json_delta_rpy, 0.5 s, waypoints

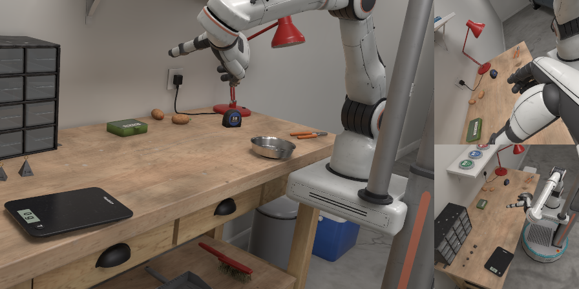R 375 385 321, 87 -23 -44, -32 -94 -15, 133, tips 21 -15 175, 28 148 177, 6 129 177, -18 138 174, -40 144 148. Camera -405 1377 473, 55 -78 -28, -79 -60 12

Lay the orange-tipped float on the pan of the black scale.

{"arm": {"position": {"x": -0.3, "y": -0.7, "z": 0.4}, "grip": 0.71, "index": {"index_x": -6.1, "index_y": 0.1, "index_z": -1.0}, "middle": {"middle_x": 2.9, "middle_y": -67.3, "middle_z": -67.8}, "ring": {"ring_x": 3.1, "ring_y": -80.6, "ring_z": -78.6}, "little": {"little_x": 9.3, "little_y": -88.8, "little_z": -60.4}}}
